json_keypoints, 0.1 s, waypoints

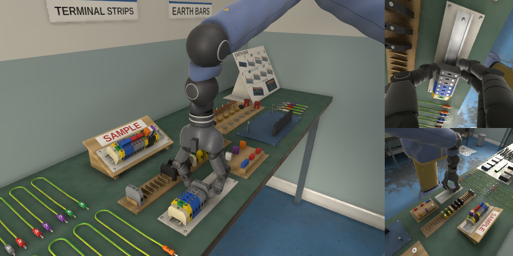R 565 -141 48, -2 -1 -100, -95 -30 2, 47, tips 0 -36 177, 15 30 177, -15 37 179. Camera 203 308 473, 60 -68 -41, -75 -66 1
{"arm": {"points": [567.1, -139.9, 167.6, 597.1, -130.6, 47.0, 533.5, -150.6, 48.1], "thumb": [0.0, -35.7, 176.7], "index": [15.2, 30.1, 177.3], "middle": [-15.2, 37.0, 178.6]}}

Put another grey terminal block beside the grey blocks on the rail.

{"arm": {"points": [568.8, -130.2, 159.5, 588.7, -125.0, 38.9, 542.9, -139.6, 40.3], "thumb": [0.0, -21.9, 173.7], "index": [15.2, 23.5, 176.4], "middle": [-15.2, 21.4, 175.6]}}
